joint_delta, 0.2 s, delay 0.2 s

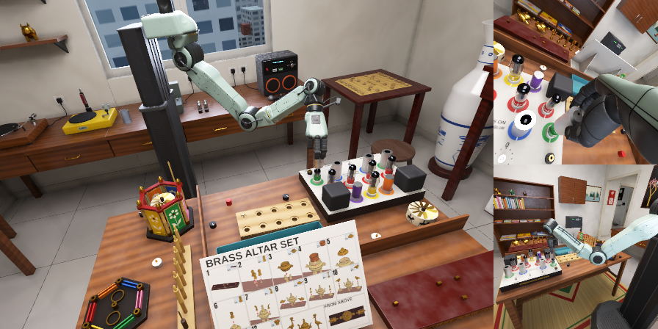R joints 27 39 86 -38 -109 57, 595 -382 209, 0 -1 -100, -20 -98 1, 34, tips 19 29 148, 31 82 150, 7 82 149, -13 52 68. Torso joints 598. Base. Camera 312 -1303 818, -2 83 -56, 99 -5 -10

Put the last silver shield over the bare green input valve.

R511500501510500494485t503532490i498484495m500486495r500499500 B500500500
